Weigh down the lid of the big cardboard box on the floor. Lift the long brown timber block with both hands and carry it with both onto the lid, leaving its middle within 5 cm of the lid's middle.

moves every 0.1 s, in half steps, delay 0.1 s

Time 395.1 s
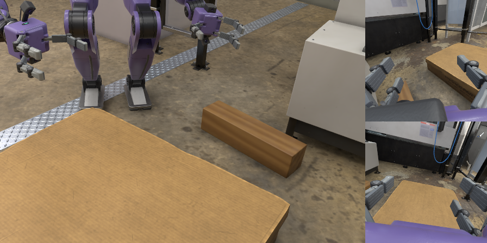C533 R436592457584507446446502416128e331569553 L539603535532507405406488467128e489551656

hold
R500504500e509512507 L500504500
R500512500e521530520 L500512500e506508499
R500518500e528540529 L500518500e510510499
R500514500e530538529 L500514500e510508499
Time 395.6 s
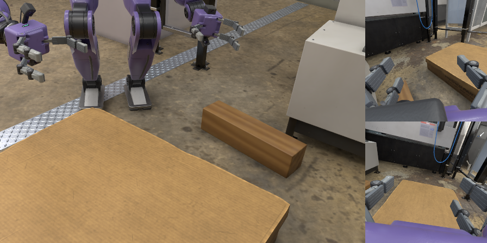C533 R436594457584507446446502416128e333573555 L539605535532507405406488467128e490552656

Re521522520
hold
hold
hold
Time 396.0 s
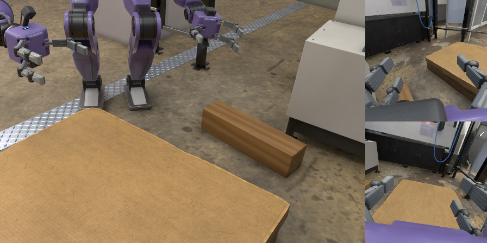C533 R436595457584507446446502416128e338578559 L539606535532507405406488468128e491552656

R522512495502500504500 L512518499511500509500
R545526492505500509500 L524538497524502517500
R567536488508500513500 L533556494535502522500
R579542486508500513500 L540566495542500527500
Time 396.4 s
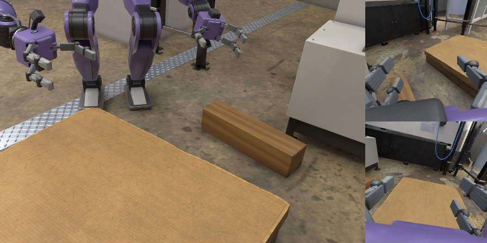C533 R443599455584512446446502416128e336577553 L542612534530521407407485467128e495552656

R583546486510500515500e491444330 L542570495546500531500
R581550488510498517500e512438319 L542572495548500530500
R577556490511500521500e538452338 L544574497550498528500
R580556498511500521500e560472368 L546574496552496528500
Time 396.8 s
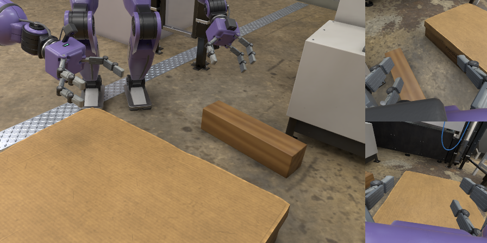C533 R461609452582524448446502416128e336568520 L551627533521557420412477460128e514551654

R584556508513498521500 L546574496554494530500
R587556515513498521500 L546574496554492528500
R586554528510498519500 L546574496554492526500
R583552536510498519500 L544574497554492526500
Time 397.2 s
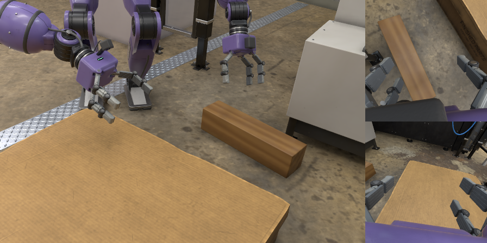C533 R480621454577539450445501416128e352566497 L561644532509586450419477446128e540554641

R578552547512498519500 L546572496555492523500
R573548553512498519500 L546572498555492521500
R563544557510498517500 L544566499551492518500
R555538554508498515500 L538558497546492516500
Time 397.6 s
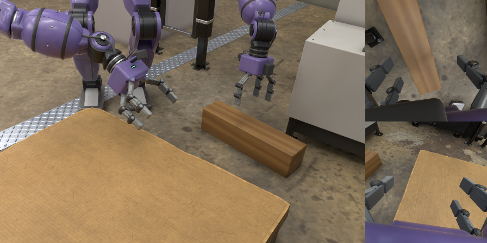C533 R497632465572553454446501416128e371571489 L571660531495599487427488433128e560558616

R542530547507500511500 L530546498538494513500
R533522536507500509500 L524534497529496508500
R517512524 L512520499517498504500
L504506500506500499500
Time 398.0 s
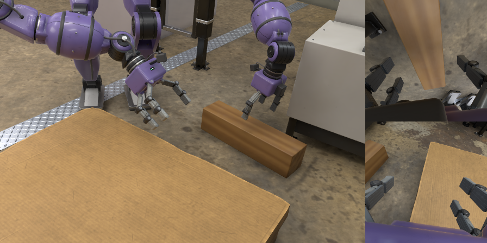C533 R505639474567560457446500416128e384575489 L577669531486598512431499428128e565565594

hold
L498500500
R502502500 L498504500
R505506511502500504500 L498520500
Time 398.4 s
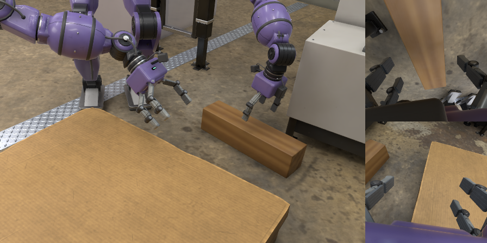C533 R505639474567561458446500416128e385575489 L577669531486598513430500428128e565565592

R511510527503500506500 L498540500
R519514538503500508500 L496556502
R520518544505500507500 L497566504
R522520548507500509500 L497566504
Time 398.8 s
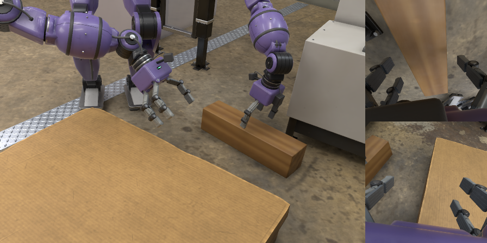C533 R508641481565565459446500416128e388577489 L577679531486598514430500428128e562570589

R523522554507498511500 L496556502498502498460
R527522559505498511500 L498544502498502498460
R528524561505500511500 L498532502500500498460
R528524561507500511500 L498518500
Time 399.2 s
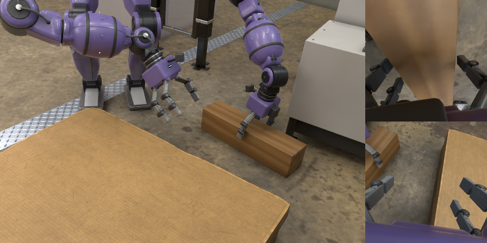C533 R514646493559571463447500415128e397580492 L576691532486598513430499429125e557576583

R528522561507500511500 L498506500500500498466
R526524561507500511500 L495500489500498500500
R526524561507500511500 L491500479500494500500
R528524561507498511500 L479500458500490498500
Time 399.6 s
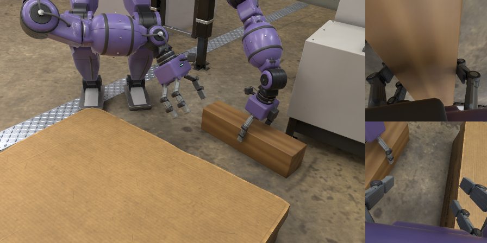C533 R520652506553578467447500415128e408584498 L576692532486598513430500428100e556577582

R528524561507498511500 L471500441500486498500
R525522555507500511500 L465500428498484500500
R523520552507500511500 L463500426498482500500
R520518546505500509500 L463500426500484498500
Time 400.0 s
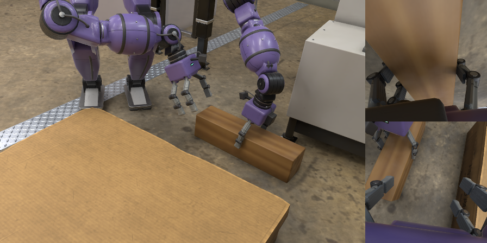C533 R526657519547584471447500415128e419587505 L570692521485598512439500421100e554580577

R517516540505500507500 L466500434500488498528
R514512533505500505500 L471500447498490498500
R511510527503498506500 L479500458498492500500
R506506515 L487500473
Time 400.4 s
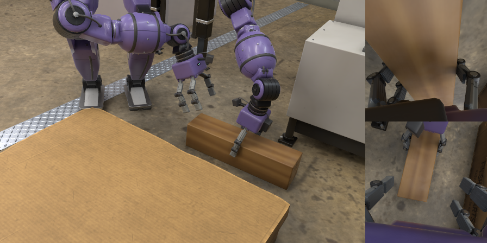C533 R529660527542587474447500415128e427588511 L564692510484598510446500416100e551583569

R503502506 L494498485500498498500
R500500500
L500500500
hold
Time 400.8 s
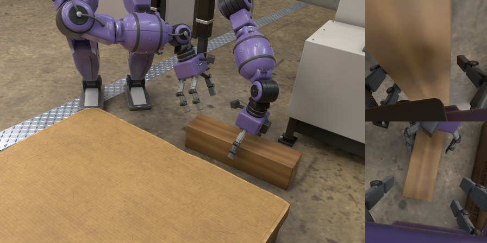C533 R530661528541587474448500415128e428588512 L563692508484598510448500415128e550583567

hold
R500516502504500503500 L512498502497502494500
R499532504509500505500 L525496505493502489500
R499540508511498507500 L530494498490502485500
R499542510513498508500 L529492488488500481500
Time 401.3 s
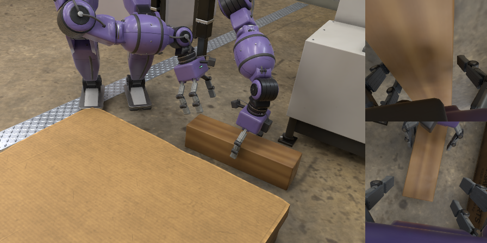C533 R530664529539589477448501415128e429588513 L566692508489599508447500415128e551583569

R499548508513498510500 L534492480485500478500
R499552508513498510500 L540494479483500474500
R503552506511498507500 L541498475482500472500
R504552503507500505500 L539502475482500472500
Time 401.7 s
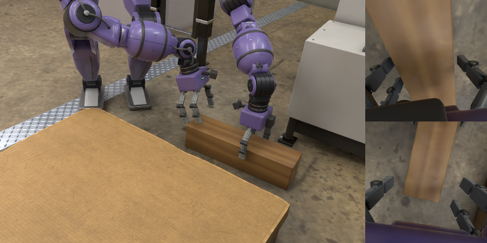C533 R530675531533593487449506414128e434587516 L573690504505600497447500415128e551582574

R504550501504500503500 L539504473482500472500
R504544500 L537506475482500472500
R504538498 L534508480483500474500
R506532499500500500500 L530508482485500478500
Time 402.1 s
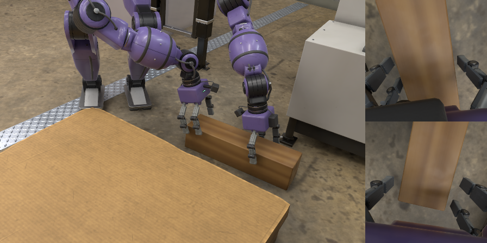C533 R531686531530595490449508414128e439587522 L582691499525595484446500416128e549584576

R506526499 L523508487490500481500
R502522498 L517506488492500487500
R500512500 L509502495495498493500
L502500498
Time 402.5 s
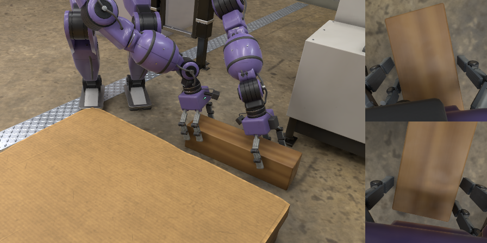C533 R532692531530595491449508414128e444586526 L587692496537590476446500416128e545586575

hold
R500500500500500500460 L500500500500500500460
R500500500500500500460 L500500500500500500460
R500500500500500500460 L500500500500500500460
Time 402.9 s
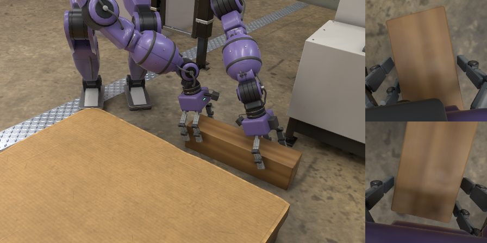C533 R532692531530595490449508414128e444586527 L587692495539589476447500415128e544587575

R500500500500500500460
R500500500500500500467
L500500500500500500460
L500500500500500500470
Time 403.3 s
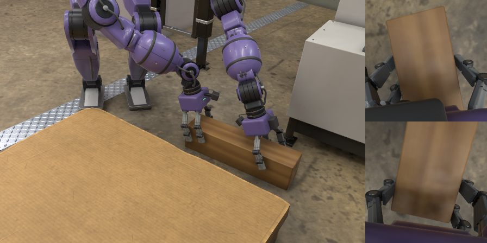C533 R532692531530595490449507414102e444586527 L587692495539589476447500415110e544587575

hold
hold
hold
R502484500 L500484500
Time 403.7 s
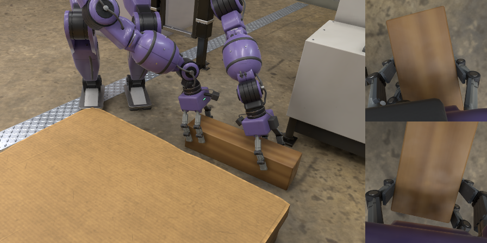C533 R532692531530595490449507414102e444586527 L587692495539589476447500415100e544587575

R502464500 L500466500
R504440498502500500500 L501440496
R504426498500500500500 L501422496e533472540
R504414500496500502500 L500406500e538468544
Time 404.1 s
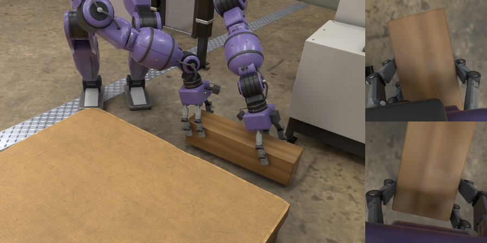C533 R532684531530595490449507414103e441587522 L587684495539589476447501415101e547585579

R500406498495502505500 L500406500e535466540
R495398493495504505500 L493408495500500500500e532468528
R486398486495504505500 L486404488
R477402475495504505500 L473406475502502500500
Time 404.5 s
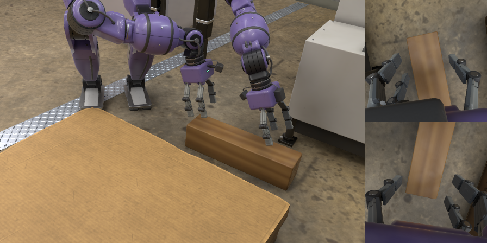C533 R531663530528595486447503415103e436585513 L586663494539589475446500416101e554578587

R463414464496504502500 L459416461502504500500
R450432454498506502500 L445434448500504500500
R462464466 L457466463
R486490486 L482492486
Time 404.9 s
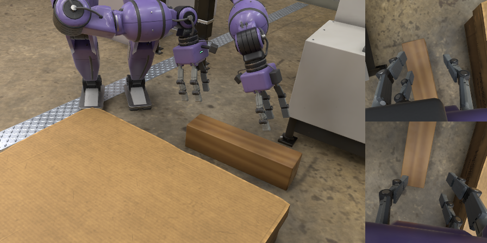C533 R522646522526595483444500417081e429582503 L577646485539588474444500417080e557576585

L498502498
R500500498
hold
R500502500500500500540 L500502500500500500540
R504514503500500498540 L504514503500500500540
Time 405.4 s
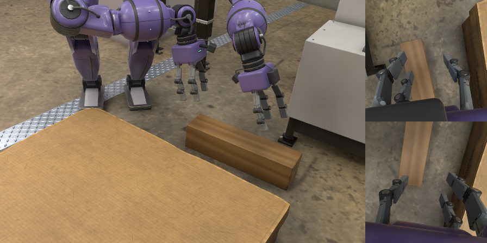C533 R522646521525595483444500417081e428582501 L576646485539589474444500417080e557576584

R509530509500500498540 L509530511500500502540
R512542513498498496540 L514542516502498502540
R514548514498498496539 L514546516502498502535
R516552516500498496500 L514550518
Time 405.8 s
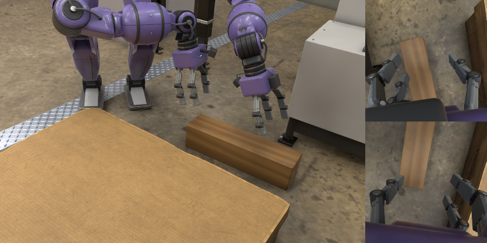C533 R523651523527595482445500417106e429583504 L578652487538589475445500417110e556577584

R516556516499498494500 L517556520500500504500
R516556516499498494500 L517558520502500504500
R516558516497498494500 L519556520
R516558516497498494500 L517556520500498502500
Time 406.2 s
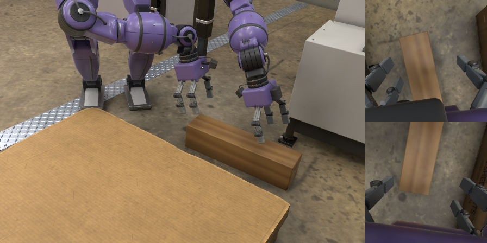C533 R527664526530594482446501416128e431585510 L582664490536590476445500416128e554579584

R516558514499498494500 L517558520500498504500
R516558512499498494500 L516558514
R515558508 L515558508502500502500e493510475
R512556502 L512556502e492510469
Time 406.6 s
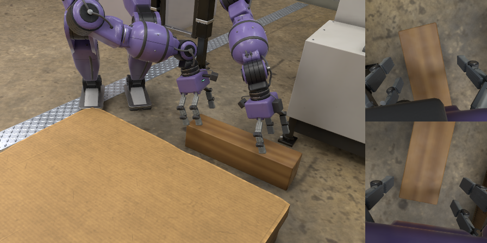C533 R531677530534592481447502415128e435587518 L586677494534591477446499416128e551582582

R510554501500500498500 L512552501
R510548497 L508546499
R508542497 L506540497
R506532497 L505532495
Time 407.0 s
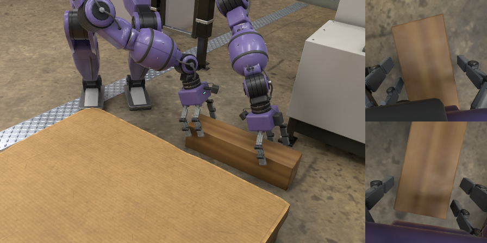C533 R533689530535592481447502415128e442587526 L588689495534592478446500416128e548584575

R504524498 L504526498
R502514498 L504514498
hold
hold
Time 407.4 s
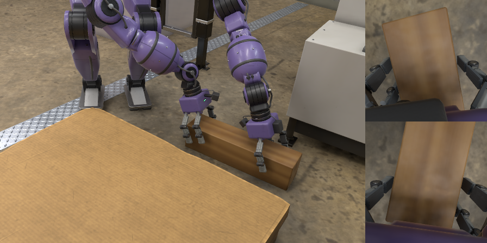C533 R534694529535592481447503415128e447586532 L589694494534592478446500416128e546586570

R500500500500500500460 L500500500500500500460
R500500500500500500460 L500500500500500500460
R500500500500500500460 L500500500500500500460
hold
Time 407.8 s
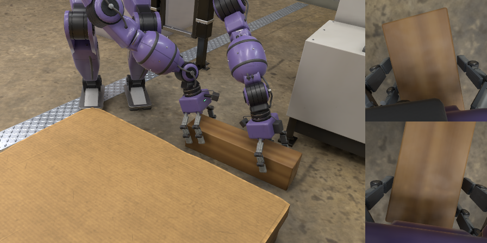C533 R534694529535592481447503415128e447586532 L589694494534591478446500416126e546586570

R500500500500500500460 L500500500500500500460
R502500500500500500460 L500500500500500500466
R500500498498500500490
R500500498500500500490
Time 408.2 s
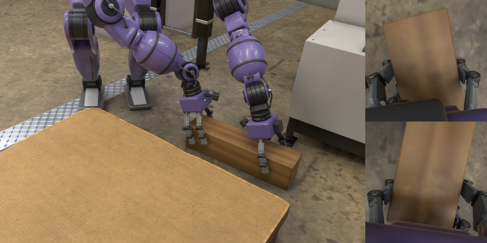C533 R534694529535592481447502415100e447586532 L589694494534591478446500416100e546586570

R500500498500500500490
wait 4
R500486498 L500484500
R500466498 L500466500
R504444498 L502442498
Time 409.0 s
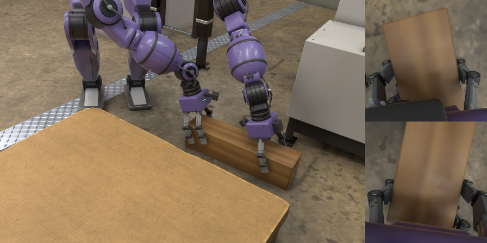C533 R534693529535592481447502415100e446586531 L589693494534592479446500416100e546586571

R506428499 L504426498
R504416500498500498500 L500408500
R502404498498500500500 L500398500e538466544
R497396494 L493394495e538462534
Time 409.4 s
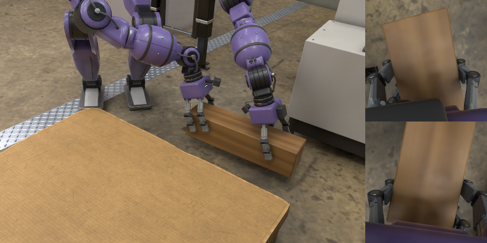C533 R534678529535591480447502415100e439587521 L589677494534591478446500416100e551582579

R490396487498502502500 L488394487e535466522
R479400474 L475396477500500500500e527474509
R465408464498500500500 L464406468e519484494
R449424450 L450422456502498500500e507498473
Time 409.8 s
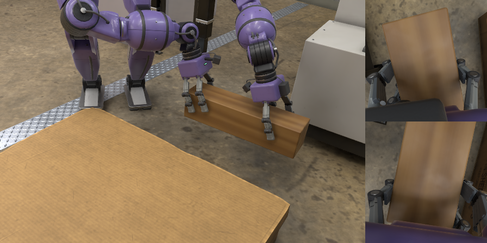C533 R530657526535592480447501415100e432585510 L585656490534591478446499416100e558575585

R438440441498500502500 L439438447e497510456
R431458432 L430458438500498500500e485520443
R427474430498500502500 L425472435e478524436
R425484429498500502500 L423484435502498500500e471526431
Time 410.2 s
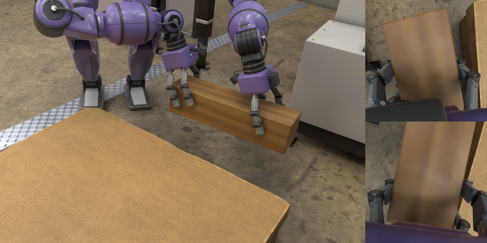C533 R516646513535592480448501414100e418581496 L571646478534591478448499415100e557577577

R425490429498500502500 L423488435
R425492429 L423492435
R425492429496500502500 L423492435502498500500
R425492429 L423490435
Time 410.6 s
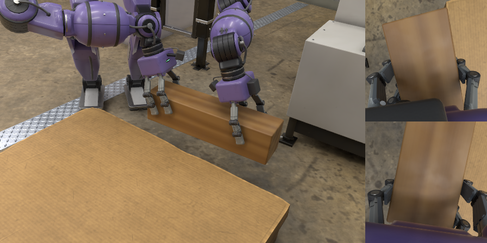C533 R499646498535592481449501414100e399576487 L555645464535591479449500414100e549583562

R423488429498500502500 L423490435502498500500
R423488429498500502500 L421490435
R423490429496500500500 L423490435500498500500e450504426
R423492429496500500500 L424492437500498500500e451498428
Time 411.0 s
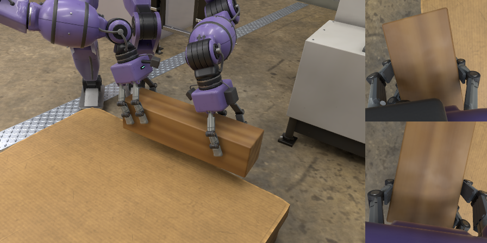C533 R482645482535592482451502413100e382567481 L538645449535592480450500413100e538587546

R425490429 L424492437e444496426
R425490429496500500500 L423492435e441492427
R423492431496500500500 L421492435500498500500e439488429
R423492429496500500500 L421492435e437482427
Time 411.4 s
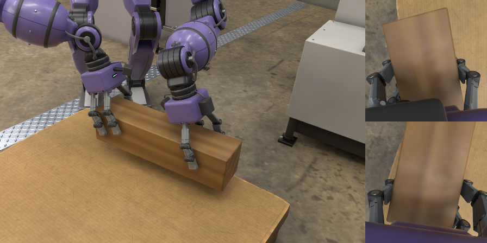C533 R465645467536592482452502412100e367556478 L522645435535592481452500412100e526586530

R423494431496500500500 L421492435e433474428
R423496431 L423496435500498500500e429468428
R425502431496500500500 L424500437e425462429
R432510436 L430508442e425456433
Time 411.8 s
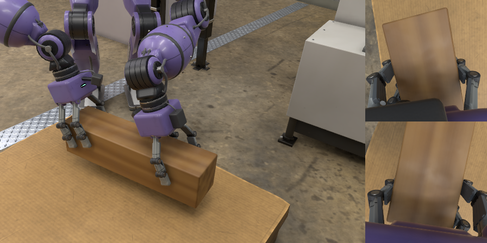C533 R448646452536592483453501412100e357545478 L505646421535592481453500412100e511581514

R439516445496500500500 L437514449500498500500e426450437
R457526461 L455526465e435454450
R475534477e512510497 L473532479e446456458
R491532491e519512494 L487530494e462468472
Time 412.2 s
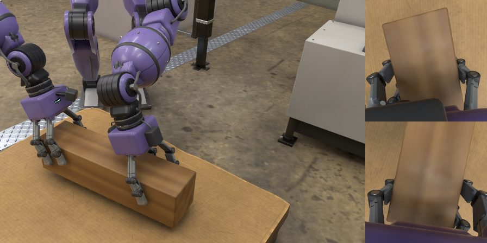C533 R436652441536591483454501411100e354540477 L494652411535592481454500411100e495570501

R498522498e517510492 L494520501e473478481
R500508500e509508495 L499508504e485488490
Re504506500 Le493494495
R500498500 L498496502
